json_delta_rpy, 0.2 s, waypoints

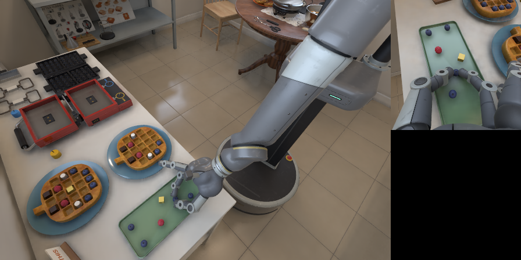R 678 -145 28, 56 -38 -73, -53 -85 4, 10, tips 0 -17 176, 30 117 163, 0 16 178, -30 117 164. Camera 823 -2 635, -51 -34 -79, -60 80 5

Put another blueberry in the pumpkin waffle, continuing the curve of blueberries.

{"arm": {"position": {"x": 0.1, "y": 0.0, "z": -0.2}, "grip": 0.00, "thumb": {"thumb_x": 0.0, "thumb_y": 3.7, "thumb_z": -1.6}, "index": {"index_x": 0.0, "index_y": -3.7, "index_z": 2.9}, "middle": {"middle_x": 0.0, "middle_y": -5.2, "middle_z": -2.2}, "ring": {"ring_x": 0.0, "ring_y": 0.5, "ring_z": -0.4}}}
